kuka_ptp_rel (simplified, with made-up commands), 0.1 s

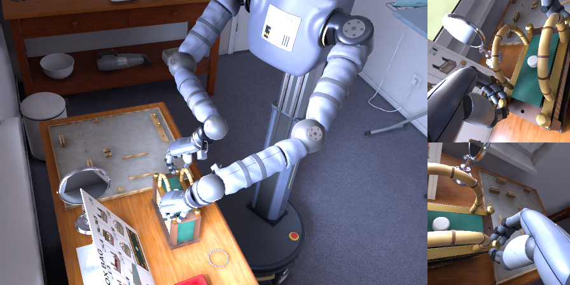R joints 45 6 -76 78 14 -109 122, 506 -38 147, 0 0 -100, 53 -85 0, 12, tips 16 34 124, 24 61 126, 6 61 125, -10 42 56, -22 42 51. L joints 54 15 -57 42 84 -56 -60, 651 99 149, 0 0 -100, -38 93 0, 12, tips 16 -33 125, 24 -61 126, 6 -59 126, -9 -41 57, -22 -41 52. Torso joints 899. Base. Camera 1247 684 1202, -58 -46 -67, -68 73 9

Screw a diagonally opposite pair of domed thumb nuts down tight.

R: PTP_REL {A1 1.02, A2 2.81, A3 -2.52, A4 3.46, A5 0.10, A6 4.40, A7 -4.84}
R: GRIP(17.9)
R: SET_thumb({thumb_x 0.0, thumb_y -1.6, thumb_z 0.0})
R: SET_index({index_x 0.0, index_y 1.2, index_z 0.0})
R: SET_middle({middle_x 0.0, middle_y 1.2, middle_z 0.0})
L: PTP_REL {A1 -0.94, A2 1.56, A3 -1.46, A4 4.33, A5 -5.01, A6 3.23, A7 11.28}
L: GRIP(18.2)
L: SET_thumb({thumb_x 0.1, thumb_y 1.6, thumb_z 0.0})
L: SET_index({index_x 0.1, index_y -1.7, index_z 0.0})
L: SET_middle({middle_x 0.0, middle_y -1.6, middle_z 0.0})
